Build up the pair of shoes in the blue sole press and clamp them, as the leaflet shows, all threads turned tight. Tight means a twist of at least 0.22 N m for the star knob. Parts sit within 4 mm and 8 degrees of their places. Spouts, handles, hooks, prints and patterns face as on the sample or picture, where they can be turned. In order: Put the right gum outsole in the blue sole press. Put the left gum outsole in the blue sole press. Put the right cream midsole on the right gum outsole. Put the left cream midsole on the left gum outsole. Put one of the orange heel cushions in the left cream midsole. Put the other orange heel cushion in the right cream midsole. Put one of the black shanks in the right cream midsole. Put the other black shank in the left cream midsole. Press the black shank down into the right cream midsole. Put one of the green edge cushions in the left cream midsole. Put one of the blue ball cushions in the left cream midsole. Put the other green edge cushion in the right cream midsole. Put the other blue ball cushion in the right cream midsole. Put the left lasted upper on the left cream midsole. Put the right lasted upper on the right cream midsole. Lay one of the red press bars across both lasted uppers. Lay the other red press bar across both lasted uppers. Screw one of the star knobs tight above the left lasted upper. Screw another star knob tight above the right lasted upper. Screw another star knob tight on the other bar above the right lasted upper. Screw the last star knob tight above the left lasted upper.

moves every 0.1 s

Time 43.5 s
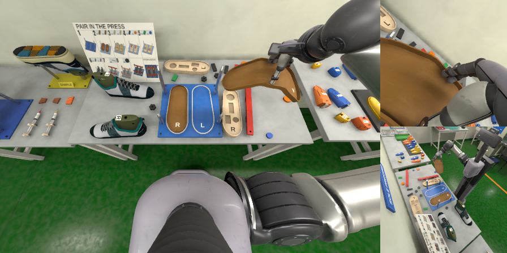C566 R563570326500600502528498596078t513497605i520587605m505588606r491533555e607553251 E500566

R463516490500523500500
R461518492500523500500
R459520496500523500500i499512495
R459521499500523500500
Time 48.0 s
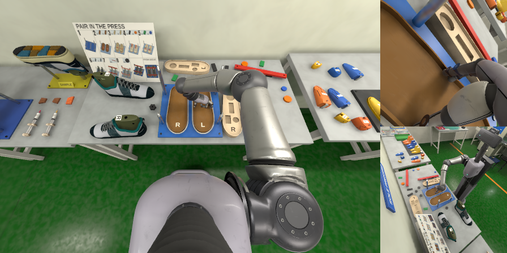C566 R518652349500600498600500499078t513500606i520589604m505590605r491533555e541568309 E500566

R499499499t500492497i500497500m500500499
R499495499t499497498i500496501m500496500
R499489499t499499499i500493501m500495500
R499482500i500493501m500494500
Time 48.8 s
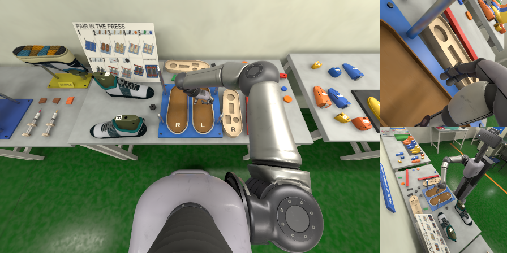C566 R519642349501600498600499510069t512499606i519580606m505581605r491533555e545560308 E500566

R513472497500467500500
R515476495500465500500t500507501i500495500m500494500r500500499
R517480495500464500500t500500499i500499500m500499500r500501500e536473485
R517483495500464500500m500501500e538477483
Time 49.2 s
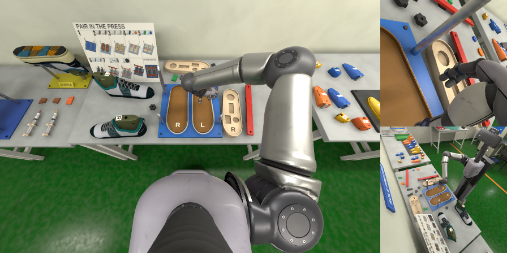C566 R524634348502600499588499548063t513501605i519577606m505577605r491534555e556549304 E500566

R518486495500464500500r500500501e540482481
R518488495500464500500t500499500
R518490495500464500500
R518492495500464500500
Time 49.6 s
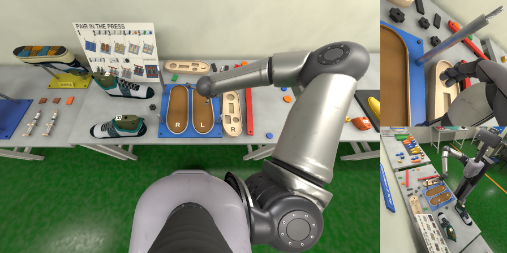C566 R530629347502600500560499580068t513499604i519579606m505579605r492534556e569543297 E500566

R518493495500464500500
R518494494500464500500
R518494494500464500500
R519495495500464500500
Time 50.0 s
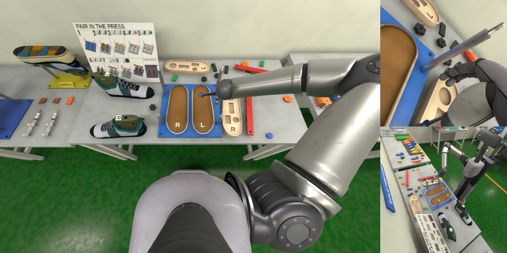C566 R536627345502600501521499598067t513499605i519579606m505579605r491534556e583540287 E500566

R519496495500464500500
R519497495500464500500
R518498495500463500500
R517500495500464501500
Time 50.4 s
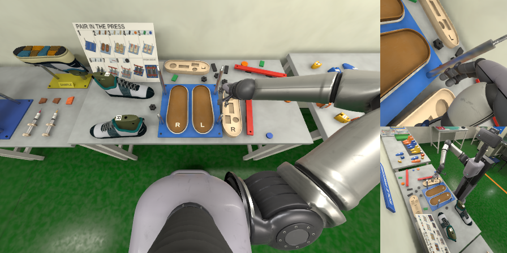C566 R543627343501600501478499598067t513499605i519579606m505579605r492534556e591540277 E500566

R514500496500468501500
R512500498500475501500
R511498500501480500500
R510497500502482499500
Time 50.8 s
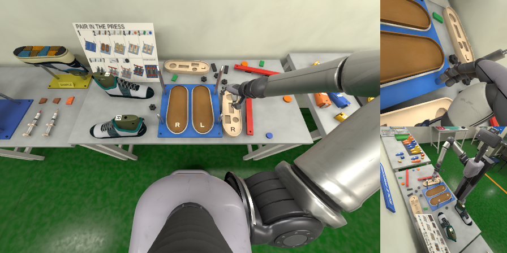C566 R548627342500600501447499585067t513499605i519579606m505579605r491534556e578526280 E500566

R511499498501477500500
R515502496500471500500
R517504494499466500500
R516505495499464500500
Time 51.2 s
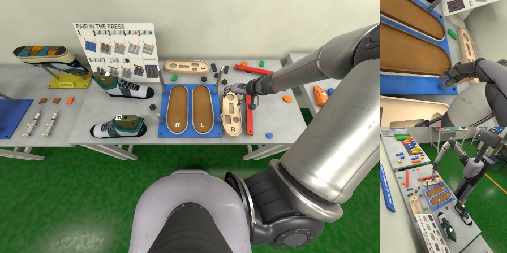C566 R554627341500600502420498560067t513499605i519579606m505580605r491534556e566524287 E500566

R515507495499463500500e499519517
R515509495499464500500e502523517
R513512495499466500500e503525517
R510515496499469500500e501526517
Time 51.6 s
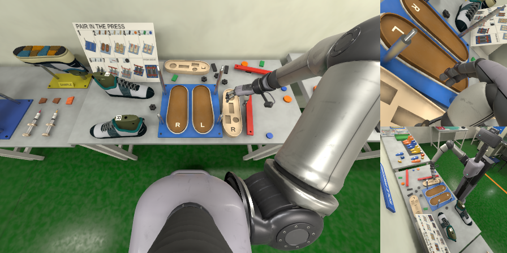C566 R558630340499600501404499527067t513499605i519579606m505580605r491534556e566530292 E500566

R505512498499478500500
hold
hold
hold
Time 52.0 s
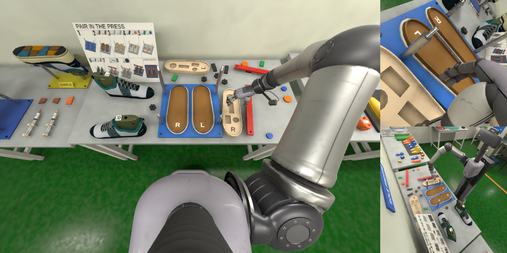C566 R560634340499600500400499508067t513499605i519579606m505580605r491534556e566535295 E500566

hold
hold
Rt500499500i500502500
Rt500494499i500508497m500504499r500500502
Rt499483495i499519492m500514496r499503517
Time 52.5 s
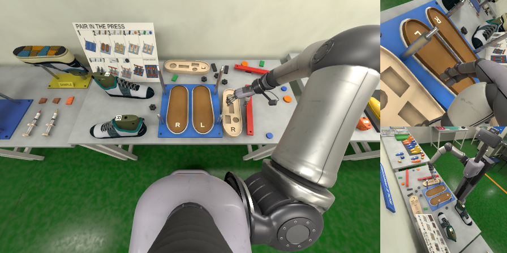C566 R560634340499600500400499508071t513498604i520582605m505580605r492534556e566535295 E500566

Rt500475489i499524488m499523491r498532539
Rt500477486i498523487m498523489r497565534
Rt499486490i499514491r499568515
Rt501494494m499510493
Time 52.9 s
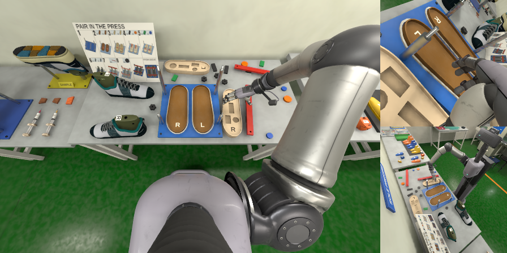C566 R560634340499600500400499508081t512471592i518608591m503605595r489589598e566535295 E500566

Rt501498497r501518493
Rt501499498r500510494
R499505499t500504503i500494504m500496504r500499502
R499519500501499501500t500504504
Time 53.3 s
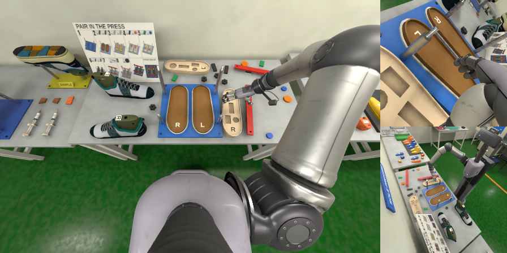C566 R560634340499600500400499508081t513470590i518609591m503610592r489608590e566536295 E500566

R498533500t500504504i500495504m500495504
R499540500t500503503i500496503m500496503
R498539500m500497502r500499501
R498533500t500502501e505526507
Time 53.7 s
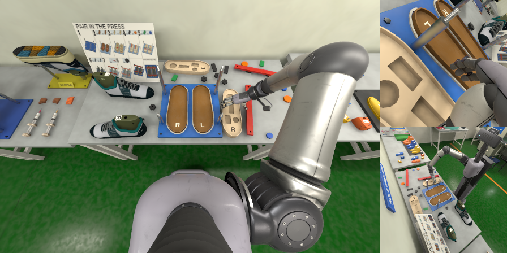C566 R559648340498600500400498507081t513475595i518602596m503603597r490604594e568547299 E500566

R498525499t500500499i500500501
R499518499t500505502i500497502m500497501
R500512499t500501501i500501500m500499500
Rt500503502i500497501m500498501
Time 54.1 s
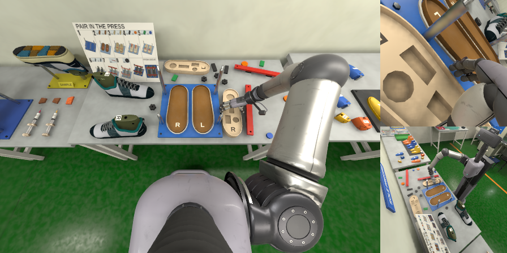C566 R559654340498600500400498507081t513478596i518601597m503602597r490603594e569551300 E500566

Rt500508504i500494502m500497501
Rt500499500i500501500m500501500
Rt500497498
Rt500494497i500504498
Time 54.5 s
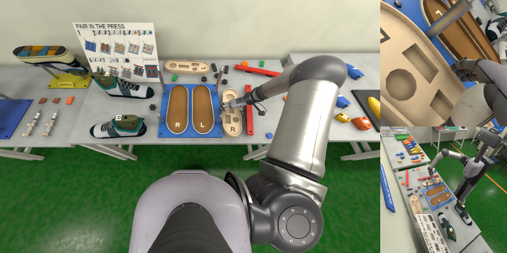C566 R560654340498600501400498507081t513479597i518601597m503602598r490603594e569551300 E500566

Rt500502501i500494504m500496503r500494504
Rt500505503i500493504
Rt500505503m500495503r500494504
Ri500499500m500495503r500494503
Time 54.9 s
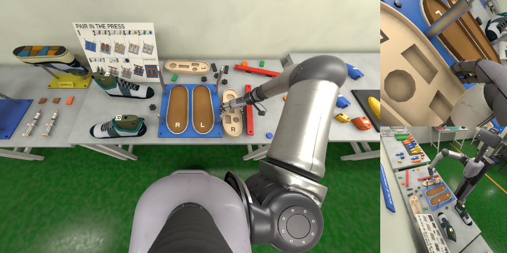C566 R560654340498600501400498507081t513480598i518597600m503598600r490598598e569551300 E500566

Rt500498499m500495503r500494503
Rt500497498m500496503r500495503
Rm500495503r500496502
Ri500501500m500495502r500495501
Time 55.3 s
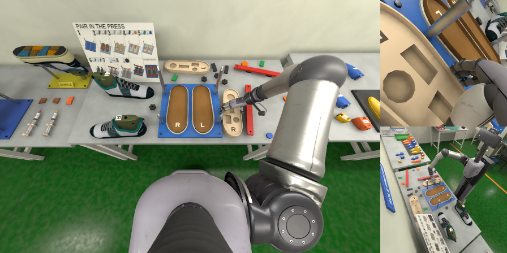C566 R560654340498600501400498507081t513478597i518597599m503593604r490592601e569551300 E500566

Rm500494501r500495501
Rt500502501i500499500m500499500r500499500
Rt500509504i500495501m500499500
Rt500514506i500492503m500497501
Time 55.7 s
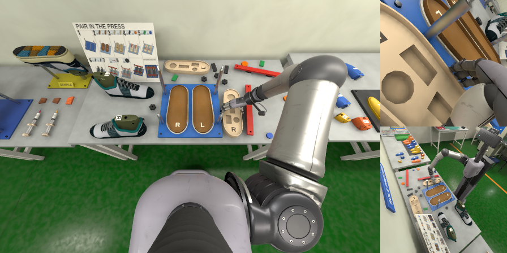C566 R560654340498600501400498507081t514480597i518596600m503591605r490590602e569551300 E500566

R499496499t499514505i500493503m500494501r500498501
R499489499i500493503m500491502
R499478499t498509503m500490502r500496501
R499465499t497508502i500491503r500495501
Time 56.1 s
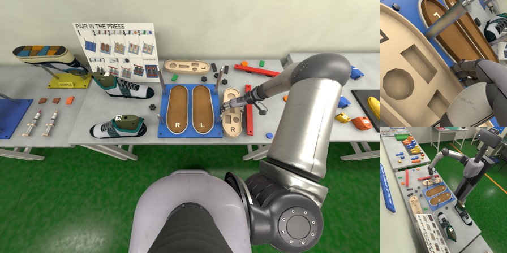C566 R559651340498600500400498507081t515485601i518595600m503592605r489592601e568549300 E500566

R499450500t496508502e496463487
R498436499e494454482
R497425499e491450477
R496419499e487450474
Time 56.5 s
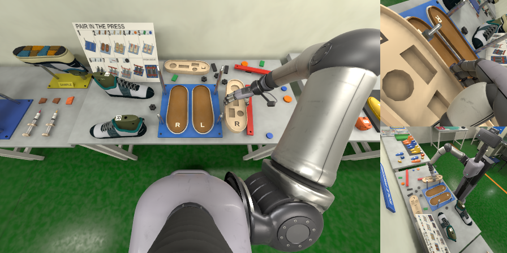C566 R559632340498600501400498507081t514484601i518594601m503592605r489591601e566534294 E500566

R493418499t496507502m501489501r501496501e484454473
R489419500e481458472
R481421501500499500500e478463474
R471426502e474468476
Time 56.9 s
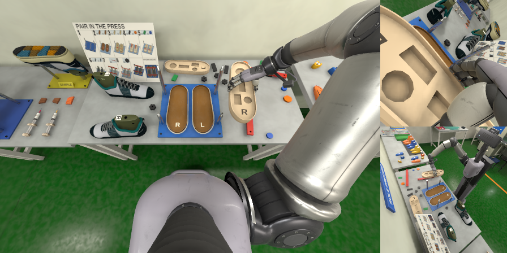C566 R556604340498600501400498507081t513483600i518594601m503591605r490591601e560519285 E500566

R458433503500498500500e470473479
R445444504e466479483
R434456505t497507501m501490501r500495502e464484488
R426470506499499500500e462490493
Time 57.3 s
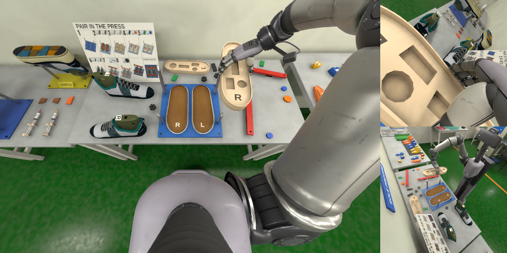C566 R537583342498600501400498505081t512483600i518593601m504591605r490591602e545510278 E500566

R422483506500498500500e462496498
R420495506r500494502e461501502
R420505506e462506506
R422517506500499501500
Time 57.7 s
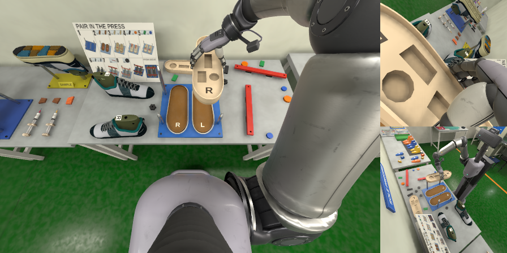C566 R513581345498600501400498503081t512483600i518593601m504591605r490590602e535510278 E500566

R427530506500498501500t498507502i499493502r500493502
R437545505
R449558504e485527527
R463569503e495531531
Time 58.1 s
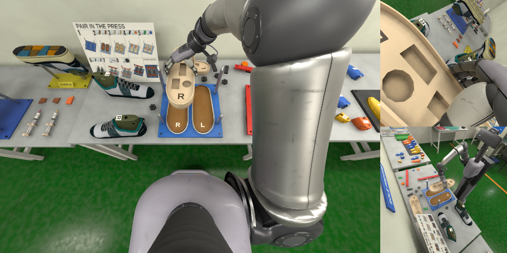C566 R491594347498600500400498502081t513483600i517593601m504591605r489590602e525517285 E500566

R476575502e501535533
R486579501501499500500e500540533
R492579500e501544532
R496577500
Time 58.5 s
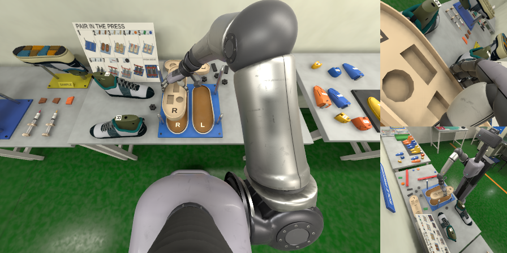C566 R484620348498600500400498501081t513483600i517593601m504591605r489590602e525530296 E500566

R499571499
R500559499
R500543499
R500523499
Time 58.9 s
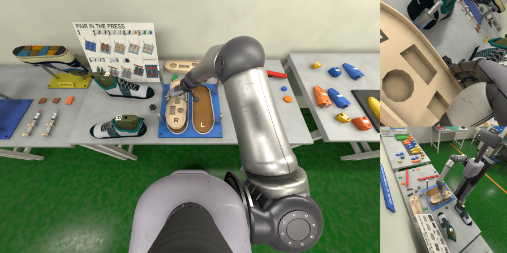C566 R484642348498600500400498501081t513483600i517593601m504591605r489590602e525545303 E500566

R500509499500500500500
Rt498507502m500490501r501493502
hold
hold
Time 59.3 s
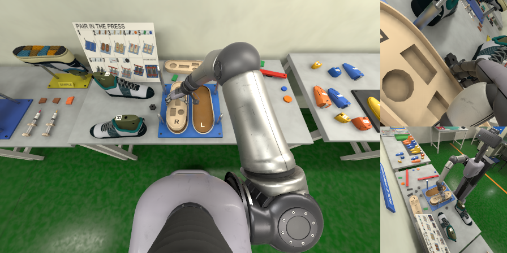C566 R484645348498600500400498501081t514483600i517593601m503590605r490589603e525547304 E500566

R499501499501499500500
R499504498501498500500
R499508498
R500510499
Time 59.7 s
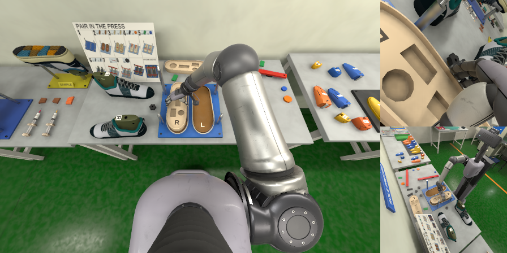C566 R484647347498600501400498499081t514483600i517593601m503590605r490589603e525548304 E500566

R500510500500499500500
R500507500
R500504499
hold
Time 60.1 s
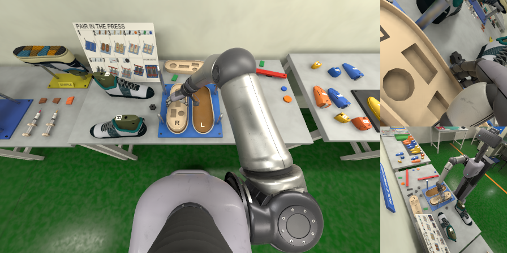C566 R484649348498600501400498498081t514483600i517593601m503590605r490589603e525550305 E500566

hold
R500500499
R500497499500500500500i501494503m500491502r501494501
R500496499501500500500
R499496500502499500500
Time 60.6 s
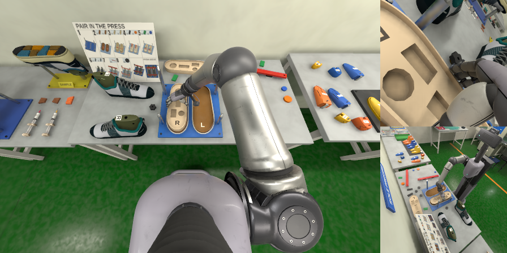C566 R484648348498600501400498498081t514483600i518593601m503590606r490589603e525550305 E500566

R499498500503499500500
R499502499t496508502e505502502
R500504498
R501504498
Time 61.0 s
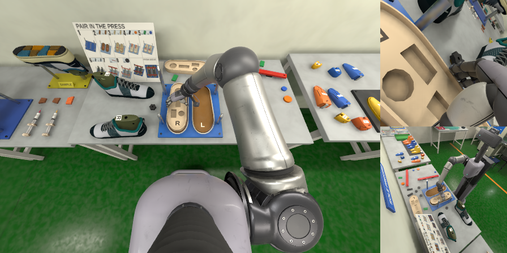C566 R484649348497600503400498497081t513483600i518593602m503590606r490589602e526550305 E500566

R500502499
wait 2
Rt499506502i500495502m500493501r500496501
Rt499502501i500498501m500498501r500499500
Rt500499500i500501500m500501500r500501500
Rt498498499i500502499m500502499r500502499
Rt500497498i500503498m500503498r500503498
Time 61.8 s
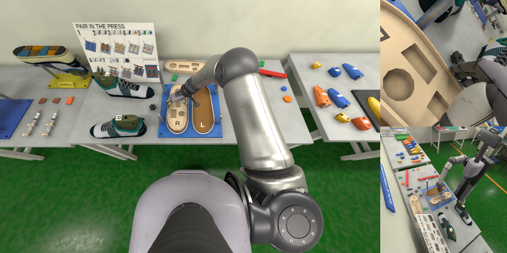C566 R484649348497600503400498497081t513480599i518596601m503592605r489591602e526550305 E500566

Rt500497497i500504497m500504497r500504497
R500499499t503495496i500505496m500509493r500508495
R500497499t498496497i500503498r500509495
R500488499t498499499m500505496
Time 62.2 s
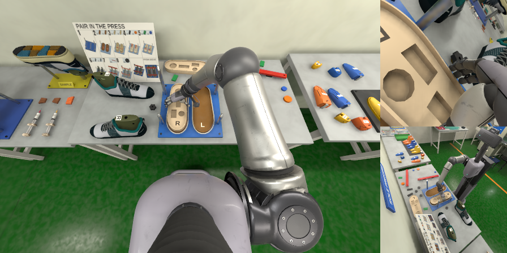C566 R484649348498600503400498497081t514475595i518601597m503601599r489600596e526550305 E500566

R500478500500501500500t498502501r500503498
R500473501500509500500
R501474502499519500500
R501479505499528500500
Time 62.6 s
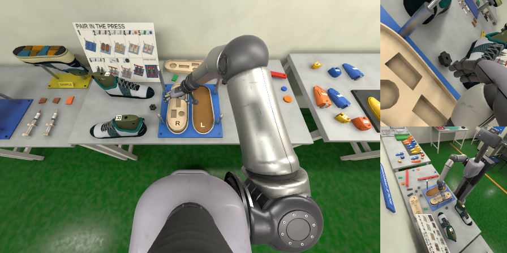C566 R484641348498600503401498510081t513477596i518601597m503601598r489601595e527543303 E500566

R503483507499533500500
R503487509499535500500e514483495
R504489510500535500500e519488497
R503491511500535500500e535498503
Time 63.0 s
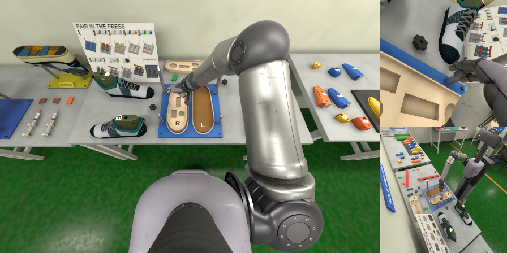C566 R485637352499600503413498549081t513478596i518601597m503601598r489601595e531537301 E500566

R503493510499535500500e560517510
R504493510499533500500e564528512
R507493511499530500500
R506494509501520500500
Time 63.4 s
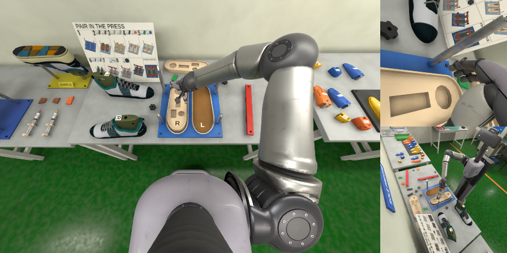C566 R486634355500600502437498578081t513478596i518601597m503601598r489601595e548543303 E500566

R502496505501511500500
hold
hold
R499500499
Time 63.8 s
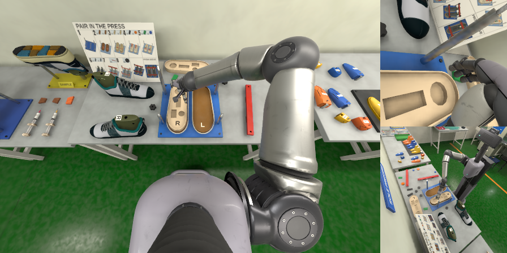C566 R487634356500600502442498582081t513478596i518601597m503601598r489601595e551544304 E500566

hold
R499500499
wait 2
R500500499
R500500498
hold
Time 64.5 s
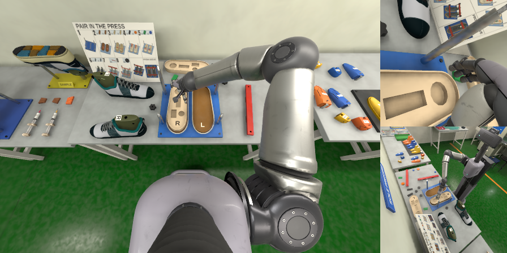C566 R487634356500600503442498581081t513478596i518601597m503601598r489601595e551545304 E500566

hold
R499500499
hold
hold
B503500500
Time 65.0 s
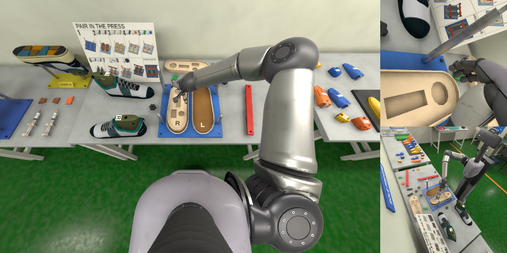C566 R487634356500600503442498581081t513478596i518601597m503601598r489601595e551545304 E500566

B513500500
B528500500
B543499500
B554499499
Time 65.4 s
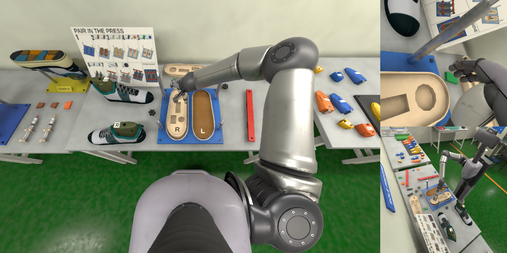C566 R487634356500600503442498581081t513478596i518601597m503601598r489601595e551545305 E500566

B561499499
B563500499
B562500500
B557500500
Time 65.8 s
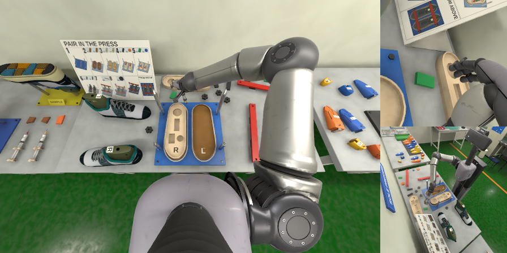C566 R487634356500600502442498581081t513478596i518601597m503601598r489601595e551545301 E500566

B549499500
B537499500
B523500500
hold
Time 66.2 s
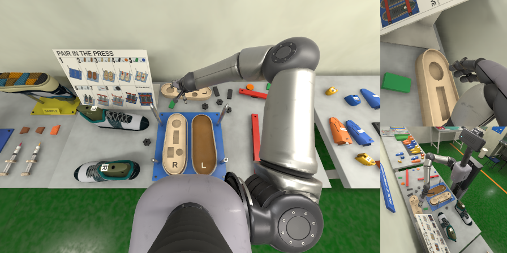C567 R487635355500600502442498581081t513478596i518601597m503601598r489601595e551545302 E500566

hold
hold
hold
hold
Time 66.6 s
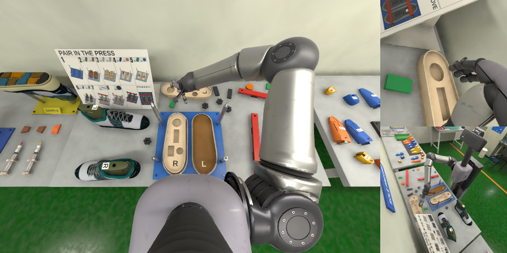C566 R487634356500600503442498581081t513478596i518601597m503601598r489601595e551545304 E500566

hold
hold
hold
R503498507500509500500t500499499i500502499m500501499r500502499
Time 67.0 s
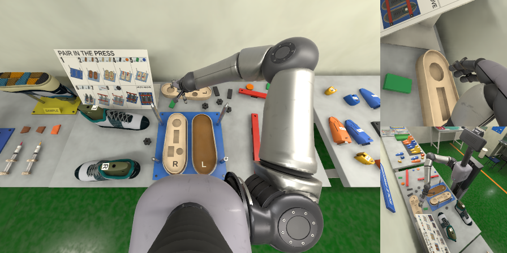C566 R487634356500600503442498582081t513477596i518601597m503601598r489602595e551545304 E500566

R506497517500518500500
R510495529500527501500i500501499
R512494536500531501500
R515494540500533501500
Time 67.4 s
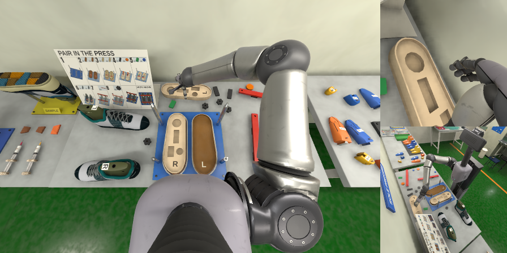C566 R491633366500600502470498595081t512477596i518602596m503602597r489603594e549547305 E500566

R515495540500534500500
R513498535500532500500
R510499529500528500500
R506501517501518500500
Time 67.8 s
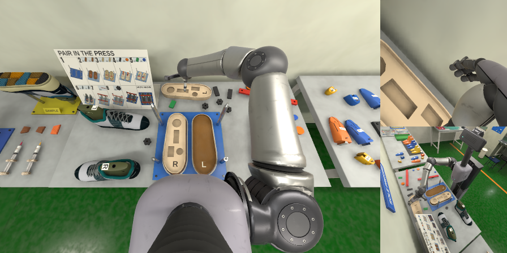C566 R495633377500600501506499600081t512477595i518602596m503602597r489603594e542551307 E500566

R503500508501509500500
hold
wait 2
R499499499500500500500
hold
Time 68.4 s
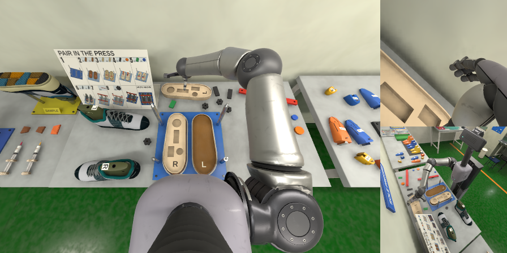C566 R496633379500600502511498599081t512477595i518602596m503602597r489603594e540552307 E500566

R499507499
R499522499
R500536499e494524504
R499542499e494530504
